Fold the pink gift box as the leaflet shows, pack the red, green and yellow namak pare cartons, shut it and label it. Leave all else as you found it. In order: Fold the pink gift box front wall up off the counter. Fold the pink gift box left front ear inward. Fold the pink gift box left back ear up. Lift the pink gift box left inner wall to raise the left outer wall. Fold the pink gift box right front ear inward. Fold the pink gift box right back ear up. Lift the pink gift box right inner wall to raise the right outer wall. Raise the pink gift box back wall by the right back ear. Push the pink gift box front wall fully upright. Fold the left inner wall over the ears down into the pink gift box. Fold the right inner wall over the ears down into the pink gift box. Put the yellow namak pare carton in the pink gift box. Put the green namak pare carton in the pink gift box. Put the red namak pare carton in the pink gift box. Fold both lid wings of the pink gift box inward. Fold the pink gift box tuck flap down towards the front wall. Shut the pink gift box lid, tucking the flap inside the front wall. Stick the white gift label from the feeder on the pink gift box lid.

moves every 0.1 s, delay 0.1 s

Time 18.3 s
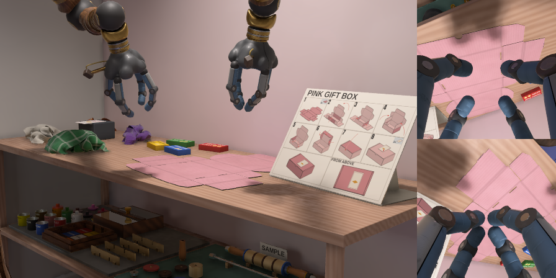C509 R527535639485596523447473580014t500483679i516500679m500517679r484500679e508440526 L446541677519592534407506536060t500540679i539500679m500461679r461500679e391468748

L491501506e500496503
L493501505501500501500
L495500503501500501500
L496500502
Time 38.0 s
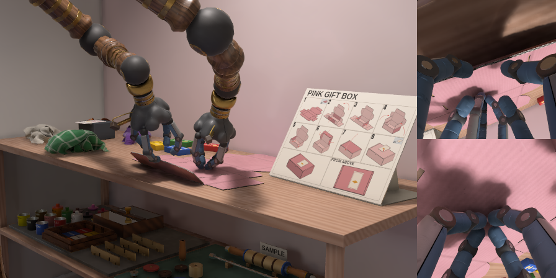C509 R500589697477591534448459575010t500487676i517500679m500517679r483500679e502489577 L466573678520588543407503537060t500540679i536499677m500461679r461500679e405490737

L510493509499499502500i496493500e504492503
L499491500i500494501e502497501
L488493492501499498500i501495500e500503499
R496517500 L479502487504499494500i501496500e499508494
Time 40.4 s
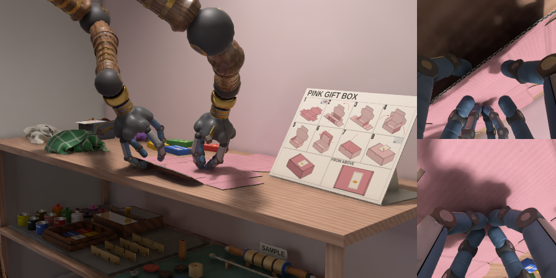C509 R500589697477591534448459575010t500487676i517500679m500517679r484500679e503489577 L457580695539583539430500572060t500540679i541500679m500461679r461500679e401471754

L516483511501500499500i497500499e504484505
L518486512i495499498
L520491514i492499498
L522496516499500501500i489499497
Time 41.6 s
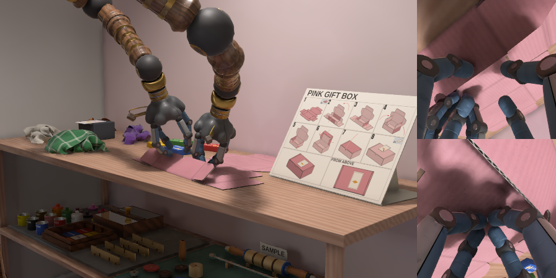C509 R500589697477591534448459575010t500487676i517500679m500517679r483500679e502489577 L476576708529591529430500572059t500539679i538500677m500461679r461500679e403458759

L482491488509500490500i495499500e502510495
L477491484508500491500e503510494
L477495484505499495500i499500500e502510495
L478502486501499499500i502500501e500510496
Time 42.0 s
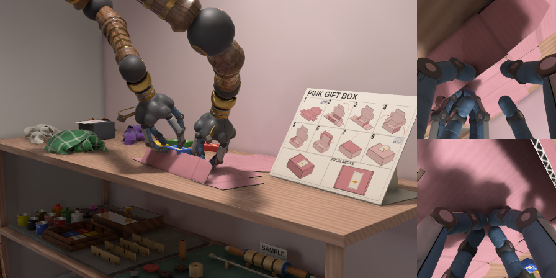C509 R500589697477591534448459575010t500487676i517500679m500517679r483500679e503489577 L470572704539584538431500572059t500539679i533499677m500461679r461500679e403460758

L480508487499500502500i505500502
L483507492496498502500t500495500i503501502m500505500r505500500
L487499499493493500500t500495498i495501498m500508497r508500497
Ri502497501 L489493504491489499500t500493497i490501496m500511496r510500496
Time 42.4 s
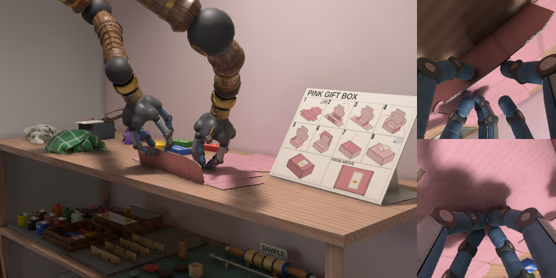C509 R500589697477591534448459575010t500487676i517500679m500517679r483500679e503489577 L462574698538585537429501571058t500538679i535499678m500461679r461500679e401464757

Rt500460513 L490491506491488499500t500494497i488500496m500510496r510500496
L491490506491489499500t500495499i490500497m500508498r508500498
L491490506491489499500t500498500i495500499m500503499r504500499
L491491506491489498500t500498500m500503499r503500499
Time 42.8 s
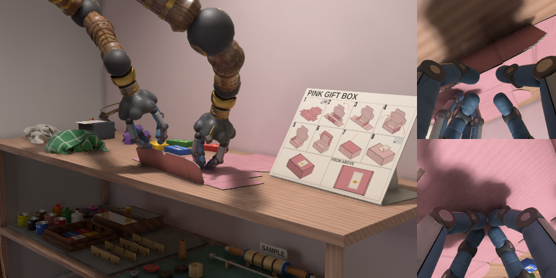C509 R500589697477591534448459575010t500487676i517500679m500517679r483500679e503489577 L457570700534589531418511557038t500530676i525500675m500473675r473500675e390465763

Rt500461514i502498501 L491491506491488498500t500505503i512500505m500491504r491500504e474501511
L491493507490488499500e474501509
L493497508490488498500e470504509
L494501509490487498500i504500501
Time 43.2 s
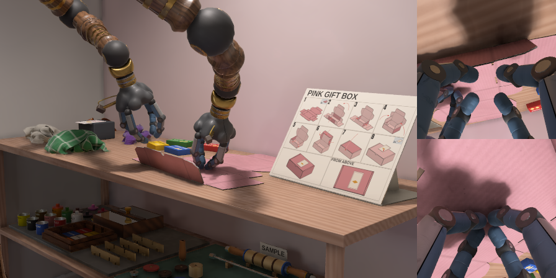C509 R500589697477591534448459575011t500487676i517499679m500517679r483500679e503489577 L453566703531592524410520539045t500533678i531500678m500469678r469500677e378466768

Rt500462513 L494502510489487498500
Ri503499501 L494501510489487498500
L494501510489487498500
Rt500462514 L494501509489487499500
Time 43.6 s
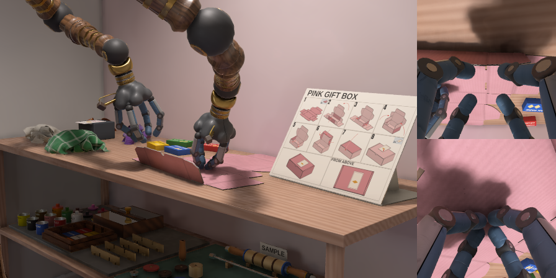C509 R500589697477591534448460575010t500487676i517500679m500517679r483500679e503489577 L450566706530594515405528516049t500535679i535500679m500466679r466500679e363470771

L494501510490487499500
Rt500462514 L494502510490487498500
L494502510489487498500e468506499
Rr500499500 L493501510489487498500e469505498
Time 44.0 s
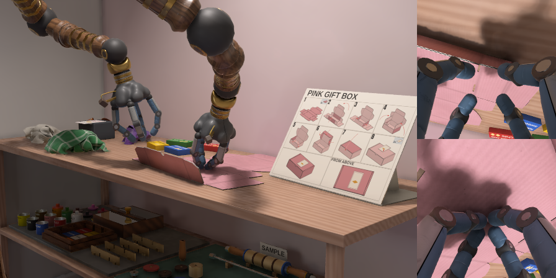C509 R500589697477591534448460575010t500487676i517500679m500517679r483500679e503489577 L447567710530595505405531491049t500535679i535500679m500466679r466500679e349474771

L493501510490487498500e469507496
Ri502499502 L493502509490487498500e470508495
L494502509489487498500
L494501510489487498500
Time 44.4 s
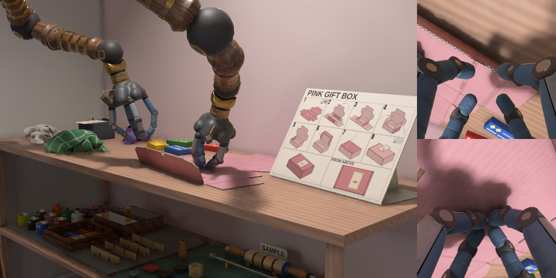C509 R500589697478591534448460575010t500487676i517500679m500517679r483500679e503489577 L444567714533594496410530467049t500535679i535500679m500466679r466500679e335476769

L493501510489487499500
Rt500463513r500501500 L495502507492489499500
L498501503496495499500
hold
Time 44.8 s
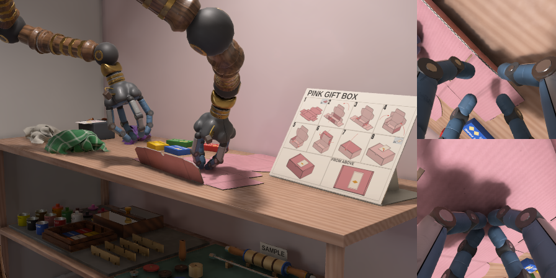C509 R500589697477591533448460575010t500487676i517499679m500517679r483500679e503489577 L442568718537592489419525446049t500535679i535500679m500466679r466500679e323480766

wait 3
Ri503500501
L500500499
hold
hold
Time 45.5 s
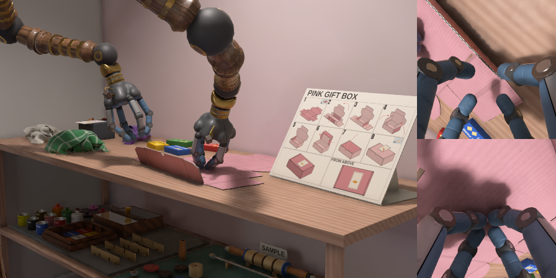C509 R500589697477591533448460575010t500487676i517500679m500517679r483500679e503489577 L441568718537592488420525446049t500535679i535500679m500466679r466500679e322480765

L506518504
L512535508
L514537509
L515528509e516510496
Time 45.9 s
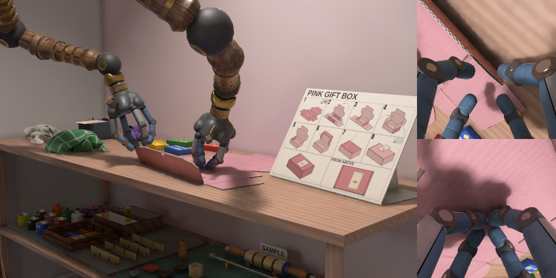C509 R500589697477592533448460575010t500487676i517500679m500517679r483500679e503489577 L445578720537592488420525446049t500535679i535500679m500466679r466500679e324483764

L518514511e518503501
L522500514e519498504
L526492511e523497504
L529489504e527498503
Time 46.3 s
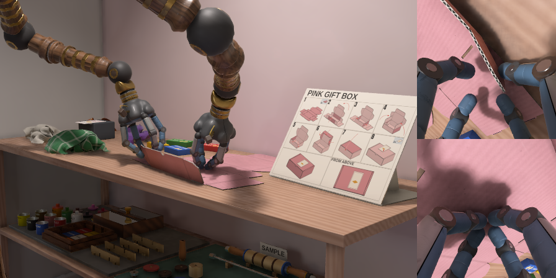C509 R500589697478592533448460575010t500487676i517500679m500517679r483500679e503489577 L453582726537592488420525446050t500536679i535500679m500466679r466500679e332485764

L528487493e527499502
Ri502500502 L524484484t500498499
L518484476
L511486471
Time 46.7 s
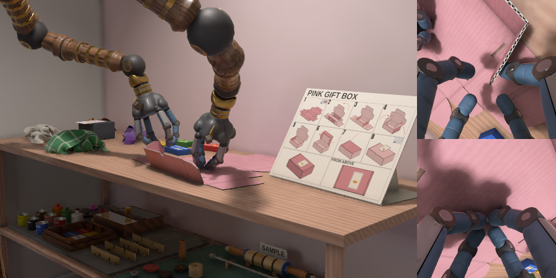C509 R500589697477592533448460575010t500487676i517500679m500517679r483500679e503489577 L465576722537592488420525446050t500535679i535500679m500466679r466500679e343485765

L505491470
Rt500464513 L501496471e509508494
L498501475e506508494
Ri503499501 L497503483e503507495
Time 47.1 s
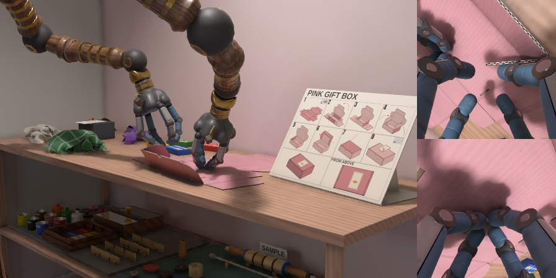C509 R500589697477591533448460575010t500487676i516501679m500517679r483500679e503489577 L467573709537592488420525446049t500534678i535500679m500466679r466500679e349488763

L499500500e500500501
L501496518e496492506
Ri503498501r500499500 L498496527t500501500e492488508
L493496525e488488508
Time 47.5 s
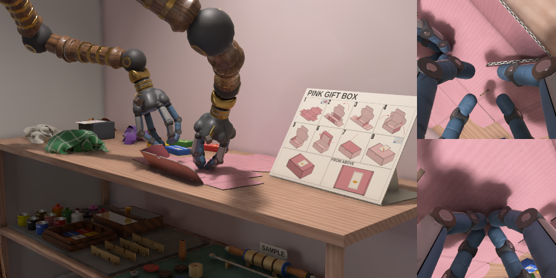C509 R500589697477591534448460575010t500487676i517501679m500517679r483501679e503489577 L466572711537592488420525446049t500534678i535500679m500466679r466500679e348488763

L487483514e485486509
L485470504499499500500t500504500i503500499m500496500r497500500e485485509
Ri503498501 L498478514497493501500t500505500i505500499m500495500r495500500e492491505
Ri503497501 L514493530494488502500i505500500m500495500r495500500e501499501
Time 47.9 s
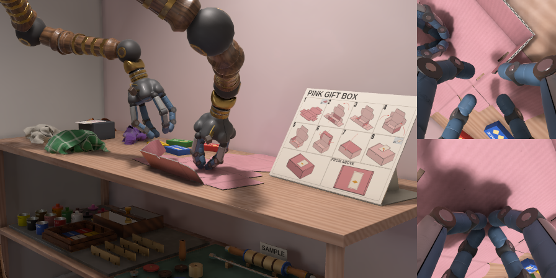C509 R500589697478591534448460575010t500487676i517501679m500517679r483500679e503489577 L461563717537592488421524444053t500537678i536500678m500464679r464500679e342482767

L522501538491486502500e506502499
L522503538491486502500e508503498
R496517500i502497502 L521512532493486501500e511508495
L521521526494487501500
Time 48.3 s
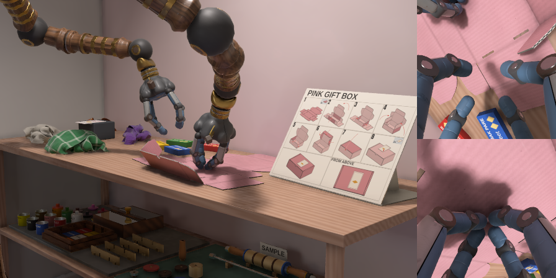C509 R500589697477591533448460576010t500487676i517500679m500517679r483500679e503489577 L470564733537591484434514426060t500539678i540500679m500460679r460500679e343482766

L522525524494488501500
R497518500 L522526524494488501500
L522526523494488501500
L520526522495489501500e521511491
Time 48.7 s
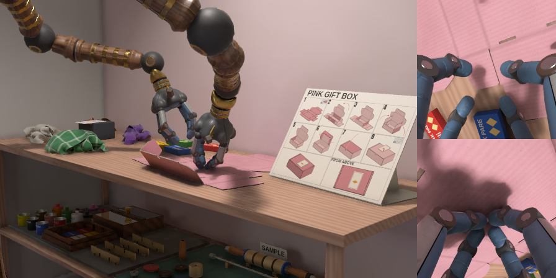C509 R500589697477591533448460575010t500487676i517500679m500517679r483500679e503489577 L480575744538590481449504414060t500539678i540500679m500460679r460500679e350488762

Rt500465513 L513525513497493500500e515508492
L506521502
L501512498
R496517500
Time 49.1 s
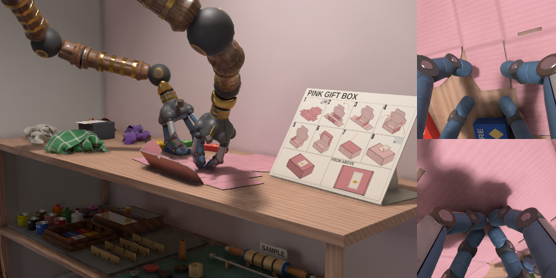C509 R500589697477591533448459575010t500487676i517500679m500517679r483500679e503489577 L485585749539590480457499410060t500539678i540500679m500460679r460500679e357492759

Ri502497501 L499501499501500500500
L500501499
hold
L502502499
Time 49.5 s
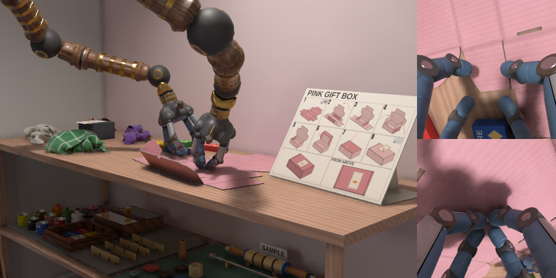C509 R500589697477591533448460575010t500487676i517500679m500517679r483500679e503489577 L485585749540590481457500410060t500539678i540500679m500460679r460500679e357493758

L503504498
L503504497
L504502496
L505501493
